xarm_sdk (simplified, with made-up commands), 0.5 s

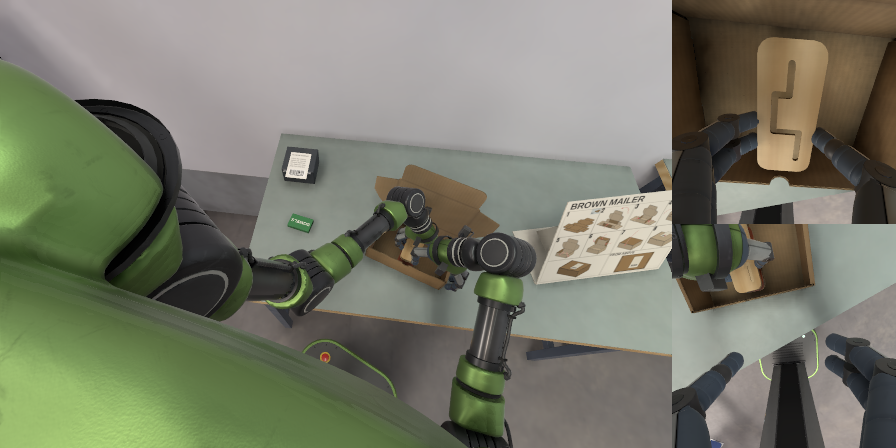R 425 -36 240, 2 2 -100, -3 -100 -2, 80, tips 0 -49 146, 12 48 146, -12 48 146. L 536 34 79, 0 0 -100, 9 -100 0, 47, tips 0 34 145, 12 -31 146, -12 -30 146. Base. Camera 87 34 969, 39 25 -89, 53 -85 0
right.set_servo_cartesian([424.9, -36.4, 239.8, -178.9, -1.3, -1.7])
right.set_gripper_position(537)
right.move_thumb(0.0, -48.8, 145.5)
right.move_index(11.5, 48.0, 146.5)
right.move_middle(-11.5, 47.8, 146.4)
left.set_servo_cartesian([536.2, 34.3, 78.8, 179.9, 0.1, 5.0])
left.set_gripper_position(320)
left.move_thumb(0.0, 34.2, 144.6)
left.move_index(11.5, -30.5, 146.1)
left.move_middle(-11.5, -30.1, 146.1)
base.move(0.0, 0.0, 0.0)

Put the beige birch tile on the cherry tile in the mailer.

right.set_servo_cartesian([425.0, -36.2, 239.8, -178.9, -1.3, -1.7])
right.set_gripper_position(541)
right.move_thumb(0.0, -48.8, 145.6)
right.move_index(11.5, 48.3, 146.4)
right.move_middle(-11.5, 47.8, 146.2)
left.set_servo_cartesian([536.3, 34.7, 43.4, 179.9, -0.1, 5.0])
left.set_gripper_position(219)
left.move_thumb(0.0, 2.4, 134.7)
left.move_index(11.5, -3.8, 137.2)
left.move_middle(-11.5, -3.4, 137.2)
base.move(-0.1, 0.1, 0.0)
